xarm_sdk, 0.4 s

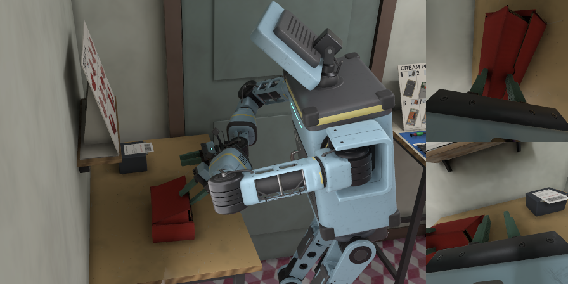R 473 -198 131, 99 11 -13, 11 -99 -1, 30. L 460 -10 103, 75 6 -66, -66 -4 -75, 40. Base. Camera 452 1344 1089, -5 -87 -50, -100 5 0
right.set_servo_cartesian([472.5, -198.1, 130.6, -177.5, -82.6, 3.9])
right.set_gripper_position(234)
left.set_servo_cartesian([459.7, -10.2, 103.1, -131.4, 0.5, -85.7])
left.set_gripper_position(311)
base.move(0.0, 0.0, 0.0)

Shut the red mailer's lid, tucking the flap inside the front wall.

right.set_servo_cartesian([472.6, -198.1, 130.4, -177.6, -82.5, 4.0])
left.set_servo_cartesian([456.8, -10.6, 103.5, -148.8, 0.4, -85.8])
left.set_gripper_position(325)
base.move(-0.1, -0.1, 0.0)
